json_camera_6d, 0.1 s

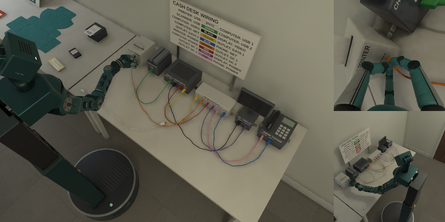R -223 -354 1690, 52 -18 84, -39 82 42, 2, tips 0 3 144, 10 6 151, -11 7 151. Base. Camera 1292, -3 -53 -85
{"arm": {"position": [-0.223, -0.354, 1.690], "rotation": [0.760, 0.544, -0.354, -0.393, 0.820, 0.417], "gripper": 0.002, "thumb": [0.000, 0.003, 0.144], "index": [0.010, 0.006, 0.151], "middle": [-0.011, 0.007, 0.151]}, "base": [0.000, 0.000, 0.000]}

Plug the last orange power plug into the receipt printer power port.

{"arm": {"position": [-0.219, -0.357, 1.694], "rotation": [0.761, 0.543, -0.354, -0.393, 0.820, 0.416], "gripper": 0.037, "thumb": [0.000, 0.017, 0.133], "index": [-0.029, -0.016, 0.112], "middle": [0.027, -0.015, 0.114]}, "base": [0.000, 0.000, 0.000]}
